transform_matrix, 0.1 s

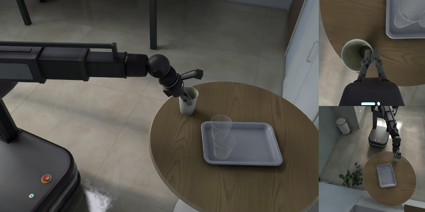R 779 331 781, 46 30 -83, 44 -89 -7, 4. Camera 1007 -377 1492, -31 64 -71, 90 44 0
matrix: 0.766 0.444 0.465 0.779 0.336 -0.893 0.300 0.331 0.548 -0.073 -0.833 0.781; gripper: 0.004

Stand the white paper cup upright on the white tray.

matrix: 0.766 0.444 0.466 0.779 0.335 -0.893 0.300 0.331 0.549 -0.073 -0.833 0.783; gripper: 0.000
